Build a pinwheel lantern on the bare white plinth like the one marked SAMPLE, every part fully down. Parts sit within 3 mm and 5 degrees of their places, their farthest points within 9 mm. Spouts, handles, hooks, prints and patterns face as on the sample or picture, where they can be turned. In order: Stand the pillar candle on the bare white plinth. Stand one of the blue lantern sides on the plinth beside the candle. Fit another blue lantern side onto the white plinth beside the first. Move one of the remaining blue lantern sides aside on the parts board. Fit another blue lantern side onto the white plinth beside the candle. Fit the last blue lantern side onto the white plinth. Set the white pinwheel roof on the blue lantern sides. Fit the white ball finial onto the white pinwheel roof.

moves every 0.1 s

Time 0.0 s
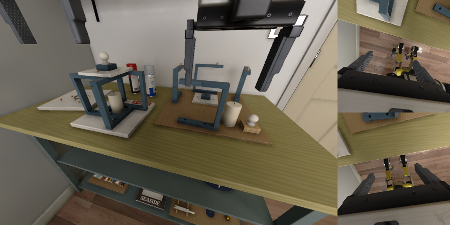C531 R525514298500600500597500478110e580472253 L452497306500600500597500477110e408472258 E513531

hold
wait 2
Re501497500 Le498497500
R500501500e502494501 L500501500e497495500
Re503493501 Le495494500
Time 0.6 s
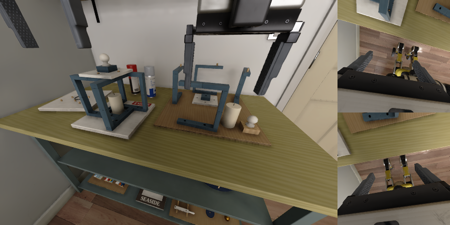C531 R525516298500600500597500478110e580473253 L452499306500600500597500477110e407473258 E513531

Re503493501 Le495494500
Re503491502 Le495492500
Re503490502 Le495491500
Re503488502 Le494490500
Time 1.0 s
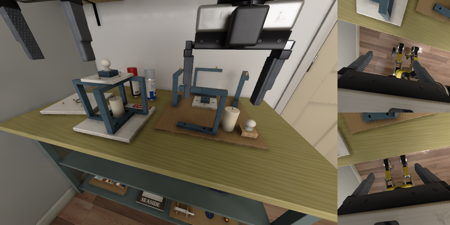C531 R525521298500600500597500478110e581474254 L452504306500600500597500477110e405475258 E513531

Re504487503 Le493489501
Re504486503 Le493488501
Re504485503 Le493487501
Re503484503 Le493486501
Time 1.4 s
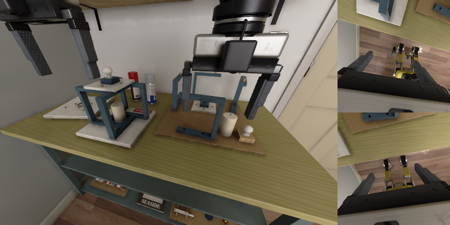C531 R525528298500600500597500478110e583476255 L452512306500600500597500477110e402477258 E513531

Re503484504 Le493486501
Re503484505 Le493486502
Re503484505 Le493485502
Re502483505 Le494485502
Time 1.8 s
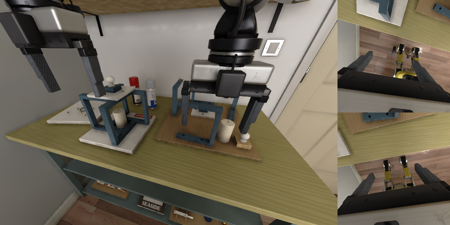C531 R525536298500600500597500478110e584477257 L452520306500600500597500477110e399479259 E513531

Re502484505 Le494485502
Re501484505 Le494485503
Re501484505 Le494485503
Re500484506 Le495485503
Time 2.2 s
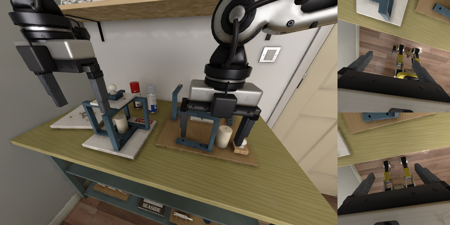C531 R525546298500600500597500478110e585480259 L452530306500600500597500477110e397483260 E513531

Re500484506 Le495485503
Re500484506 Le496485504
Re499484506 Le496485504
Re499484506 Le496485504
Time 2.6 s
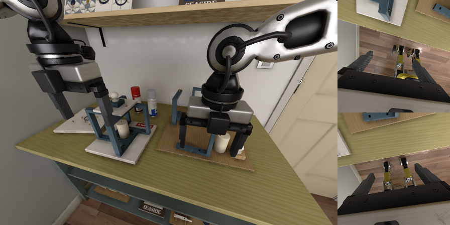C531 R525555298500600500597500478110e585482262 L452539306500600500597500477110e395485261 E513531

Re499485507 Le497484504
Re499485507 Le497484504
Re498485507 Le497484504
Re498485507 Le498484505
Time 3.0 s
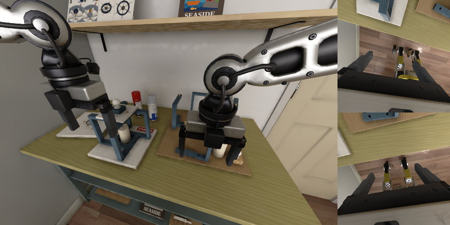C531 R525563298500600500597500478110e584483265 L452547306500600500597500477110e394486263 E513531

Re497485507 Le498484505
Re497487506 Le498487504
R500499500e498490505 Le499489503
Re499492504 L500499500e499491503
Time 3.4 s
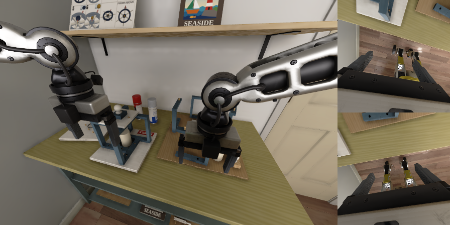C531 R525571298500600500597500478110e583486267 L452555306500600500597500477110e394488265 E513531

Re499493503 Le500492502
Re499495503 Le500494502
hold
Re499497501 L500499500e500497501
